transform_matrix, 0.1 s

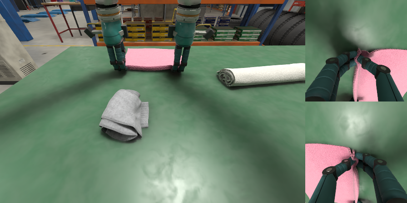R 590 -88 838, 10 2 -99, -99 2 -10, 0, tips 0 -10 146, 12 5 147, -12 6 147. L 598 112 838, 10 -3 -99, 99 -5 10, 0, tips 0 11 146, 12 -5 147, -12 -5 146. Base. Head 0 43. Camera 191 0 1038, 73 0 -68, 0 -100 0
right matrix: -0.020 -0.995 0.100 0.590 -0.999 0.023 0.024 -0.088 -0.026 -0.099 -0.995 0.838; gripper: 0.000; thumb: 0.000 -0.010 0.146; index: 0.012 0.005 0.147; middle: -0.012 0.006 0.147
left matrix: 0.056 0.994 0.096 0.598 0.998 -0.054 -0.030 0.112 -0.025 0.098 -0.995 0.838; gripper: 0.000; thumb: 0.000 0.011 0.146; index: 0.012 -0.005 0.147; middle: -0.012 -0.005 0.146
base: 0.000 0.000 0.000
head: 0.000 0.749

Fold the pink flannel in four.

right matrix: -0.021 -0.995 0.098 0.589 -0.999 0.023 0.023 -0.088 -0.025 -0.098 -0.995 0.843; thumb: 0.000 0.015 0.132; index: 0.012 -0.013 0.137; middle: -0.012 -0.013 0.136
left matrix: 0.055 0.994 0.093 0.597 0.998 -0.052 -0.028 0.113 -0.023 0.095 -0.995 0.842; thumb: 0.000 -0.014 0.132; index: 0.012 0.013 0.137; middle: -0.012 0.014 0.137
